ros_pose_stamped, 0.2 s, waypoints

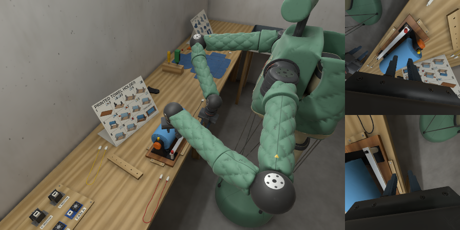R 396 231 123, 18 0 -98, -98 1 -18, 29. L 503 467 264, 19 -33 -93, 87 50 0, 27. Base. Camera 151 1201 1098, 32 -67 -67, -91 -43 -1
right_pose: {position: {x: 0.3963, y: 0.2309, z: 0.1228}, orientation: {x: -0.702, y: 0.706, z: -0.064, w: 0.067}}
right_gripper: {position: 0.0295}
left_pose: {position: {x: 0.5033, y: 0.4666, z: 0.2636}, orientation: {x: 0.490, y: 0.850, z: -0.096, w: 0.168}}
left_gripper: {position: 0.0267}
base: {forward: 0.0000, left: 0.0000, turn_left: 0.000}

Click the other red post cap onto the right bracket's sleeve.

right_pose: {position: {x: 0.3956, y: 0.2335, z: 0.1224}, orientation: {x: -0.702, y: 0.706, z: -0.065, w: 0.066}}
left_pose: {position: {x: 0.5025, y: 0.4698, z: 0.2625}, orientation: {x: 0.490, y: 0.850, z: -0.097, w: 0.169}}
base: {forward: 0.0052, left: -0.0158, turn_left: 0.000}
